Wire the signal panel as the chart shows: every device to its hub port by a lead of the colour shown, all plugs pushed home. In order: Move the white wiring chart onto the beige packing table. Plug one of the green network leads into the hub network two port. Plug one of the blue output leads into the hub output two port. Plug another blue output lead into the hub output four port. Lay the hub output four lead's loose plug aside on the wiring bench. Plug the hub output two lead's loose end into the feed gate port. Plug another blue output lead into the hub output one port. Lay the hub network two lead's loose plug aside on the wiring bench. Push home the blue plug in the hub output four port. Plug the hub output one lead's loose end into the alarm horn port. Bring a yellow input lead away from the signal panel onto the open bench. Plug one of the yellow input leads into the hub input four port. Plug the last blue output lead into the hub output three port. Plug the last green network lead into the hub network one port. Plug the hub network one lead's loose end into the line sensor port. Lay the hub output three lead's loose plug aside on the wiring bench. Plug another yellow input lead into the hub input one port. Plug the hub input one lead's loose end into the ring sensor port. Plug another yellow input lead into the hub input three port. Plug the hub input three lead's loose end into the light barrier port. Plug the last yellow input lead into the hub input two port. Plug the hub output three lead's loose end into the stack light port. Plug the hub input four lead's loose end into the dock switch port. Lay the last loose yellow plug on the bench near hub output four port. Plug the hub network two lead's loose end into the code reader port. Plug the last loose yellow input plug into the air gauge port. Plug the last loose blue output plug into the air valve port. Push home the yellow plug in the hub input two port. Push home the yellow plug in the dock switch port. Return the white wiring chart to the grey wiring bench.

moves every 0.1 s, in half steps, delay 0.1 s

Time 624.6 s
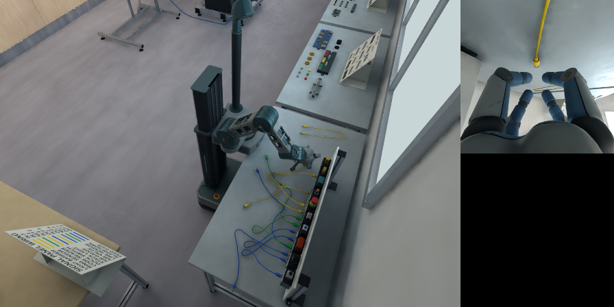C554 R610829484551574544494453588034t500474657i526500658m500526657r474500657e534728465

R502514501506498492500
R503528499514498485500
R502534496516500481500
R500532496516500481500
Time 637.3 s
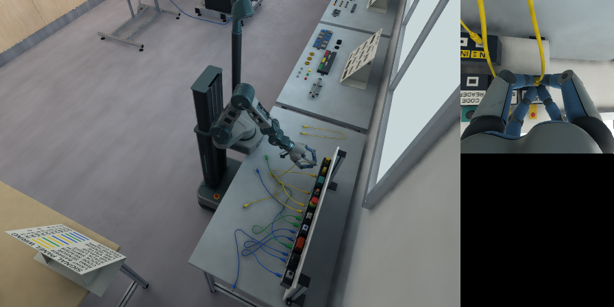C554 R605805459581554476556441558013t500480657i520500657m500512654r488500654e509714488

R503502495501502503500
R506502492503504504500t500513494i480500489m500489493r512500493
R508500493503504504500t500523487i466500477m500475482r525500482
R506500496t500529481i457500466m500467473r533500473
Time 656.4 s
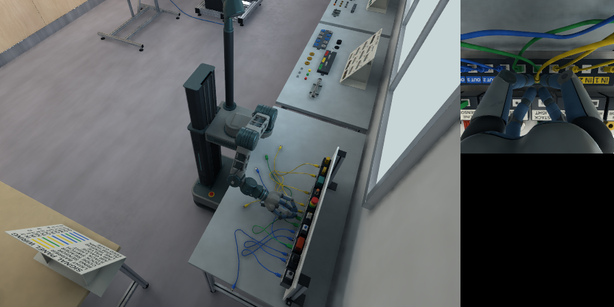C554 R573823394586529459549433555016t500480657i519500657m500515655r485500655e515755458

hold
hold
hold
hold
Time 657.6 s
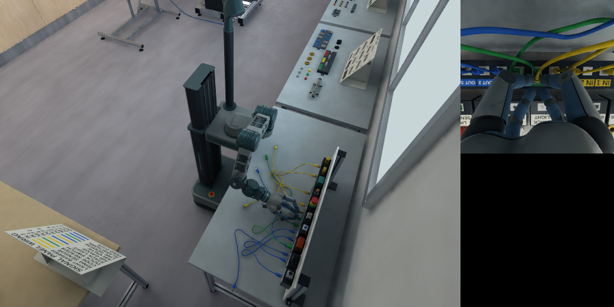C554 R576824393587531461549433556018t500480657i520500657m500516655r484500655e516755457

R503504499t500499500i502500500
R503506499
Ri501500501
R501502498
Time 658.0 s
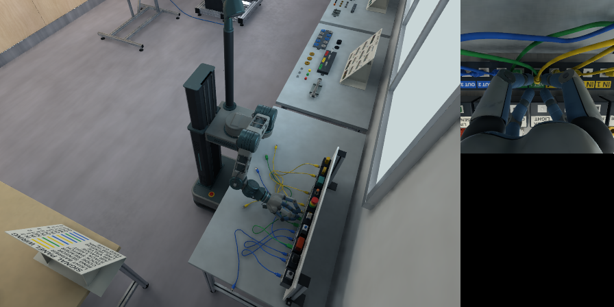C554 R576825393587531461549433556025t500478657i522500657m500521657r479500657e516756456

hold
Rt500500501
hold
Ri500500499
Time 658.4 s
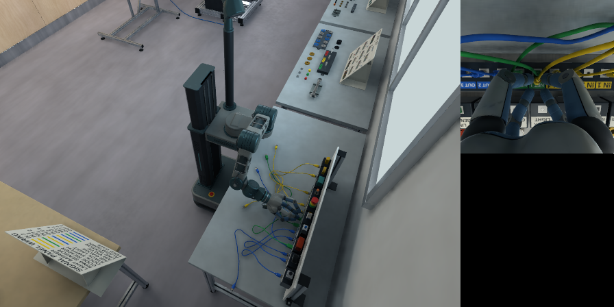C554 R576825393587531461549433556025t500478658i523500658m500522657r478500657e517756456

hold
Ri499500499
Rt500500499
hold
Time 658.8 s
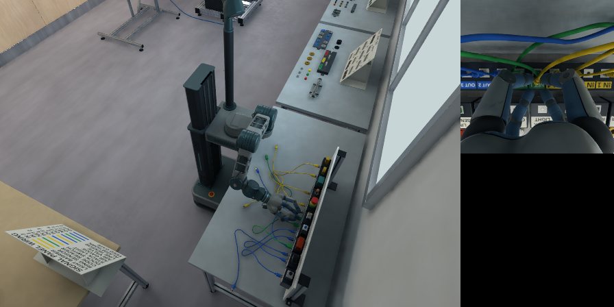C554 R576825393587531461549433556025t500478658i523500657m500522657r478500657e517756456

hold
Rt500501500
Rt500501500
Rt500505500i495500500m500495500r505500500
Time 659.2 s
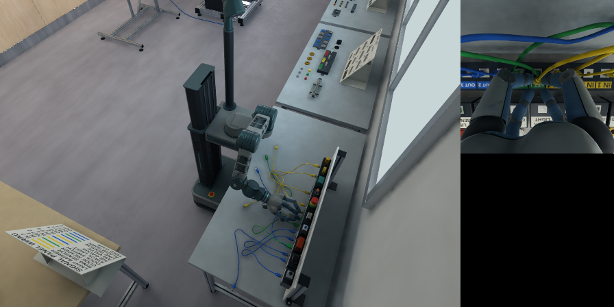C554 R576825393587531461549433556025t500478658i522500657m500522657r478500657e517756456

Rt500501499i498500499m500499499r501500499
Rt500504498i494500497m500495497r505500497
Rt500505497i491500495m500493496r507500496
Ri492500496
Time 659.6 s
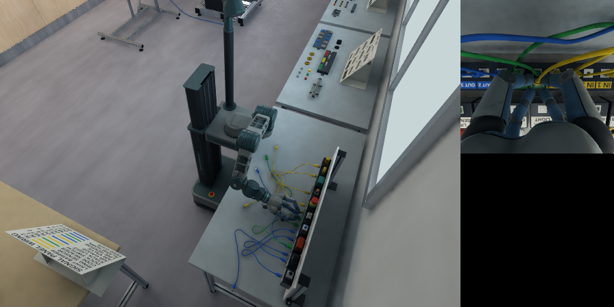C554 R576825393587531461549433556020t500479657i520500657m500518656r482500656e517756456

Rt500505498i493500497
R499496502
R494490504
R489480508
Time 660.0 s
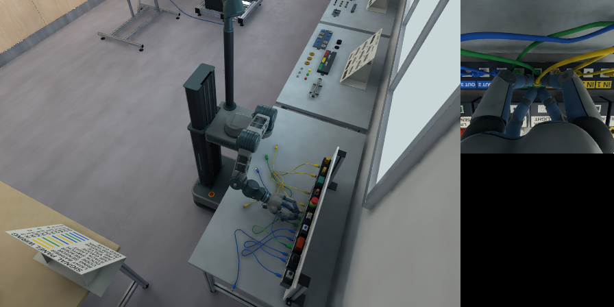C554 R576824393587531461549433556014t500480657i519500656m500513653r487500653e517756456

R489468514501500503500
R496454527505498509500
R505444545507496517500
R515450561508494520500
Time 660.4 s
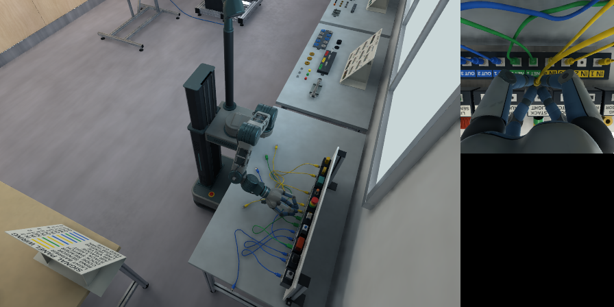C554 R575817398586535462551434555014t500480657i520500656m500513653r487500653e517749461

R526472575511494523500
R534504577512494526500
R537534569511494523500
R535552557510494520500
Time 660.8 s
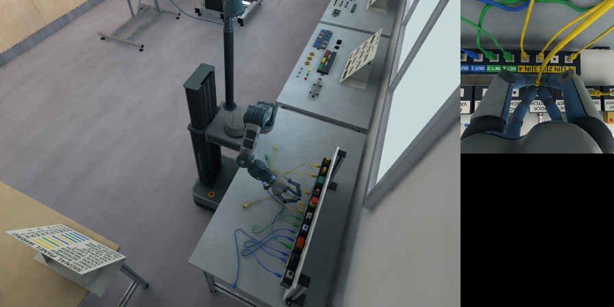C554 R580814413579552468560440552014t500480657i520500656m500513653r487500653e525733476

R530558539507496517500
R528552525505496512500
R525542512504498506500
R519528503502500505500
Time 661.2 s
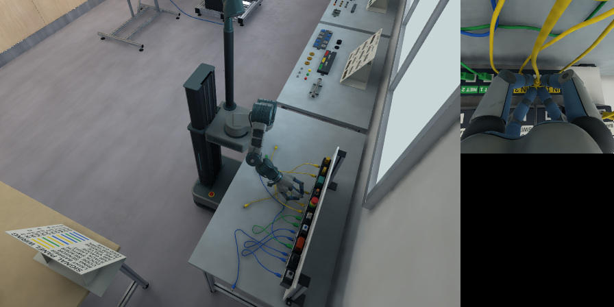C554 R586825421575561474564443551014t500480657i520500656m500513653r487500653e531733478

R509512500501500503500
hold
R498500499
hold
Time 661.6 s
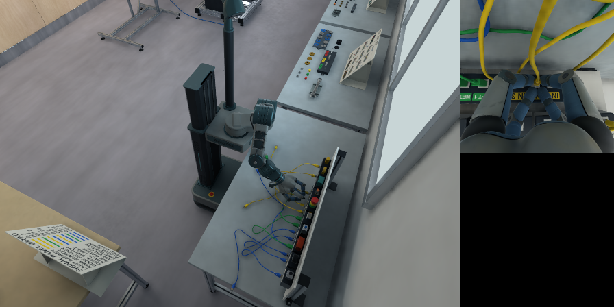C554 R588828421574562474565444551014t500480657i520500656m500513653r487500653e533734477

Rt500508496i488500494m500494497r506500497
R504502497497502496500t500518490i474500484m500481488r519500488
R507504495495504496500t500527483i461500471m500469476r531500476
R509504495497504496500t500528482i460500469m500469475r531500475
R508502497i461500470
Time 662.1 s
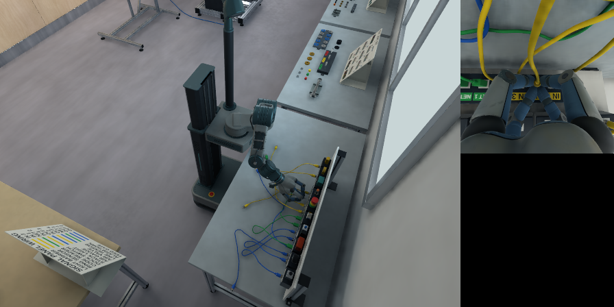C554 R589829420574561472565444551008t500482655i518500655m500509652r491500652e533735477

Rm500471476r529500476
hold
hold
R504500500
R510502498
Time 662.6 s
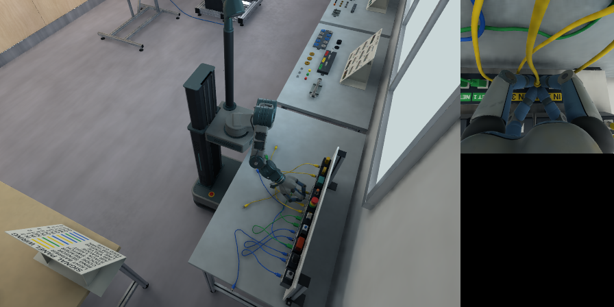C554 R590829420575560471565444551007t500482655i517500655m500508651r491500651e533736477

R511502496
R509500495
R511498496
R513498495
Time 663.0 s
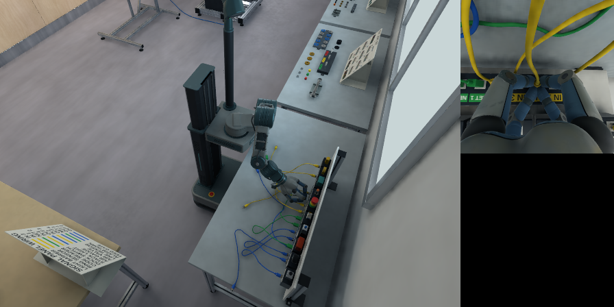C554 R591829419574560471565443550007t500482655i517500655m500508651r491500651e535736476

R518496495
R521496494
R523496494
R526496493
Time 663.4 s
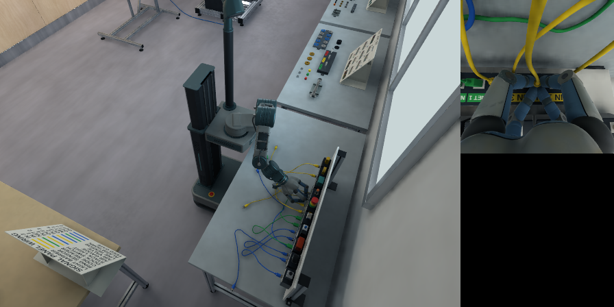C554 R593829418574561471566444550007t500482655i517500655m500508651r492500651e536736476

hold
R518496495
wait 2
R511498496t500526483i462500471m500472477r528500477
R505498498t500516491i474500484m500484489r516500489
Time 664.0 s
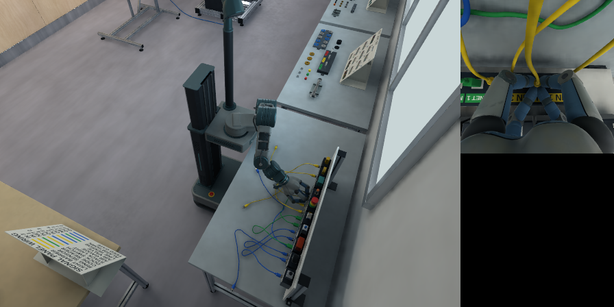C554 R594829418574561471566444549007t500482655i517500655m500508651r492500651e537736476

R503500499t500501499i495500497m500504501r496500501
R500500500t500492502i508500502m500517506r483500506
R500500500t500492502i509500502
R500500500t500492502i509500502m500516506r484500506
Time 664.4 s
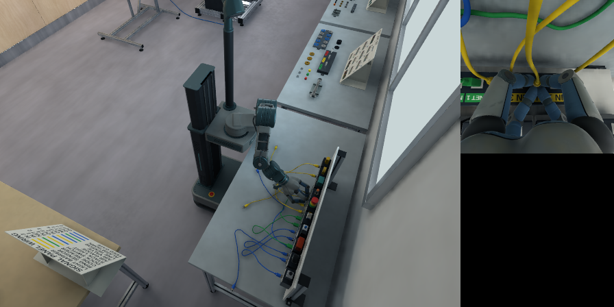C554 R593829418574560471566444550013t500480656i519500656m500511652r489500652e536736476

R503498499t500494502i507500502m500515506r483500506
R502498501t500495501m500516505r482500506
R496498503m500517506r481500507
R491498505m500516506r481500507
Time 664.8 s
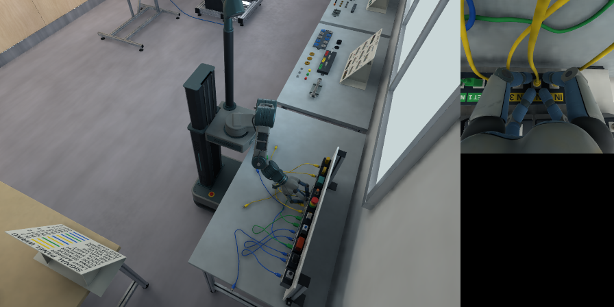C554 R592829419574560471565444550027t500473658i528500658m500519655r482500654e535736476

R483494507m500514505r483500506
R475488510t500500501i498500499r485500504
R458470517500498500500m500500499r490500502
R444450524500496500500t500502500m500493498r504500499
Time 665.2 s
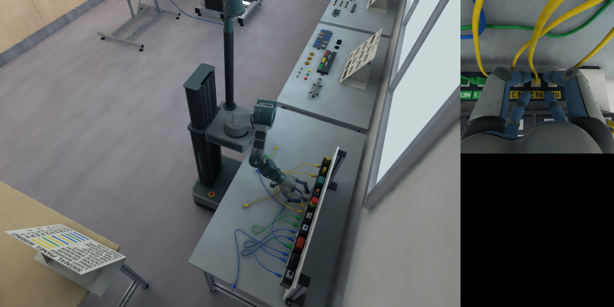C554 R588827421575560471565444551045t500471658i529500658m500535660r465500660e533734478

R430440528500492500500t500502499i498500500m500491497r510500497
R424440532502486501500t500502499r511500497
R426448528502478501500
R432458525502468501500
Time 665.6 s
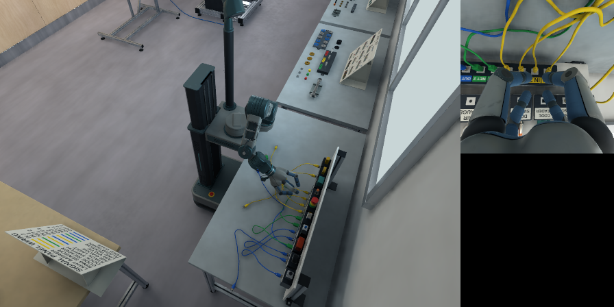C554 R575816426576560475563444554036t500473658i526500657m500528658r471500658e526727485

R443470521502462501500
R454480517502460501500
R462484515501460503500
R465488512501460503500
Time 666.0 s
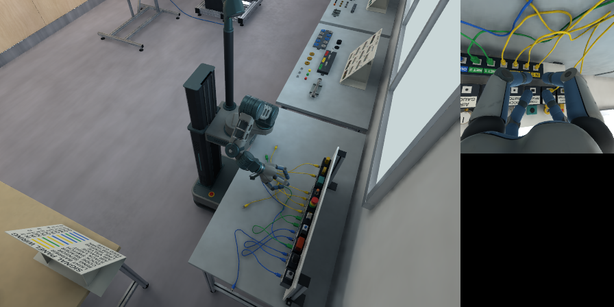C554 R563809432579561494548444568034t500474658i526500658m500526657r473500657e519727482

R467490513501460503500e476508444
R469492514501462503500e478498445
R471492515502462501500e480494446
R472494515500462500500
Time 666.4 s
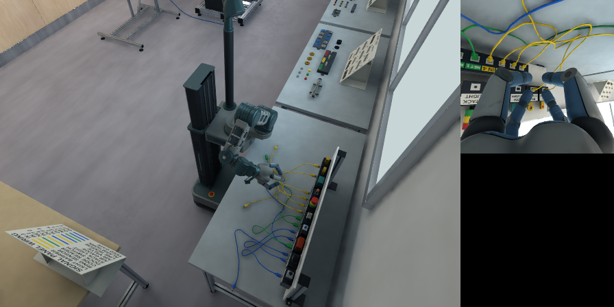C554 R555806435576563516529445579034t500474658i526500658m500526657r474500657e515728472

R472496515499462502500e483494456
R473498518499462502500e484484459
R474500521499462502500e488488465
R476502522498462504500e497498470
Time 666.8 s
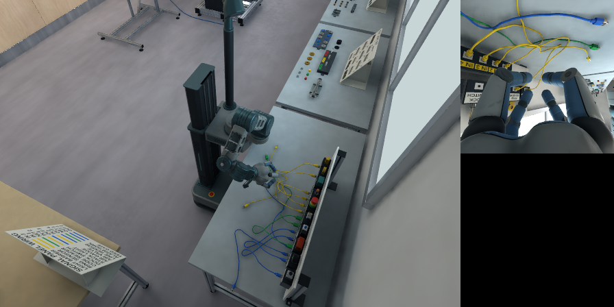C554 R549805439568564536507446584034t500474658i526500658m500526657r474500657e511726462

R481504522498462504500e502494477
R483506521498462504500e506492478
R483508521498462504500e511492486
R487510522496462503500e519496494
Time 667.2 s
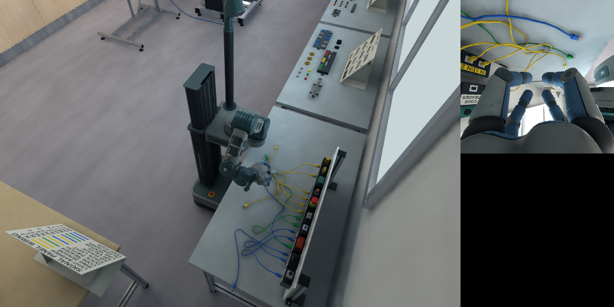C554 R544806444554566552484447583034t500474658i526500658m500526657r474500657e511725457

R489512523496462503500
R491514522496462503500
R491516522496464503500
R492516525496464503500
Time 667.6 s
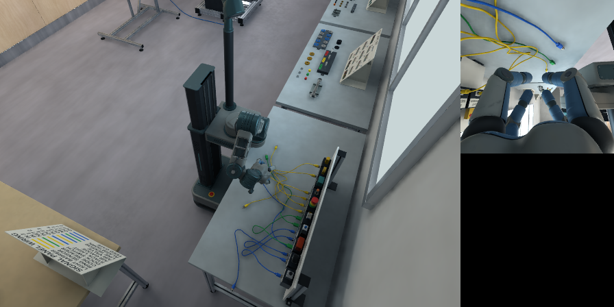C554 R541809449536568564462449577034t500474658i526500658m500526657r474500657e516725457

R492518525496462503500e547532527
R494520526494462504500e543548530
R493524528494462504500e541550535
R492528530496462503500
